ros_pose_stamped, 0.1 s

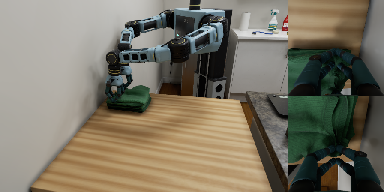R 503 -11 919, 6 -4 -100, 81 -58 7, 0, tips 18 -7 128, 19 7 128, -19 5 127, -19 -5 128. L 600 126 922, 6 -4 -100, 81 -58 8, 0, tips 18 5 131, 19 -5 132, -19 -8 130, -19 9 130. Base. Camera 860 1154 1425, -35 -84 -43, -92 39 -2
right_pose: {position: {x: 0.5031, y: -0.0108, z: 0.9188}, orientation: {x: 0.889, y: 0.456, z: 0.016, w: 0.028}}
right_gripper: {position: 0.0000}
right_thumb: {thumb_x: 0.0184, thumb_y: -0.0072, thumb_z: 0.1284}
right_index: {index_x: 0.0186, index_y: 0.0067, index_z: 0.1282}
right_middle: {middle_x: -0.0186, middle_y: 0.0049, middle_z: 0.1274}
right_ring: {ring_x: -0.0186, ring_y: -0.0054, ring_z: 0.1277}
left_pose: {position: {x: 0.5995, y: 0.1265, z: 0.9216}, orientation: {x: 0.890, y: 0.455, z: 0.020, w: 0.033}}
left_gripper: {position: 0.0000}
left_thumb: {thumb_x: 0.0185, thumb_y: 0.0048, thumb_z: 0.1315}
left_index: {index_x: 0.0186, index_y: -0.0049, index_z: 0.1323}
left_middle: {middle_x: -0.0186, middle_y: -0.0082, middle_z: 0.1297}
left_ring: {ring_x: -0.0186, ring_y: 0.0085, ring_z: 0.1298}
base: {forward: 0.0000, left: 0.0000, turn_left: 0.000}

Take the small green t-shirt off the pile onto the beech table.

right_pose: {position: {x: 0.5004, y: -0.0084, z: 0.9384}, orientation: {x: 0.889, y: 0.456, z: 0.015, w: 0.026}}
right_thumb: {thumb_x: 0.0185, thumb_y: 0.0054, thumb_z: 0.1222}
right_index: {index_x: 0.0186, index_y: -0.0133, index_z: 0.1165}
right_middle: {middle_x: -0.0186, middle_y: -0.0132, middle_z: 0.1164}
right_ring: {ring_x: -0.0186, ring_y: 0.0134, ring_z: 0.1166}
left_pose: {position: {x: 0.5972, y: 0.1279, z: 0.9406}, orientation: {x: 0.890, y: 0.455, z: 0.019, w: 0.033}}
left_thumb: {thumb_x: 0.0185, thumb_y: -0.0159, thumb_z: 0.1196}
left_index: {index_x: 0.0186, index_y: 0.0260, index_z: 0.1113}
left_middle: {middle_x: -0.0186, middle_y: 0.0172, middle_z: 0.1144}
left_ring: {ring_x: -0.0186, ring_y: -0.0171, ring_z: 0.1149}
base: {forward: -0.0001, left: 0.0001, turn_left: 0.000}
